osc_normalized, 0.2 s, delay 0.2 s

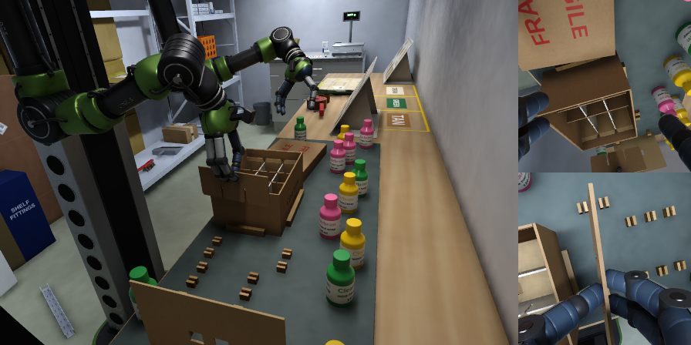R 465 -171 201, 19 -17 -97, -16 -98 14, 0, tips 0 -7 144, 12 6 146, -12 7 146. L 504 231 230, 3 -54 -84, 93 -29 22, 91, tips 0 55 146, 12 -54 146, -12 -54 146. Base. Camera 734 -699 496, -33 83 -45, 94 33 -7

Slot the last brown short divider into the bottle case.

[-0.011, 0.225, -0.027, -0.003, 0.001, -0.029, 1.00, 0.000, 0.000, 0.000, 0.000, 0.000, 0.000, 0.000, 0.000, 0.000, 0.001, 0.002, -0.001, 0.000, 0.000, 0.000, -0.45, 0.000, 0.000, 0.000, 0.000, 0.000, 0.000, 0.000, 0.000, 0.000, 0.000, 0.000, 0.000]
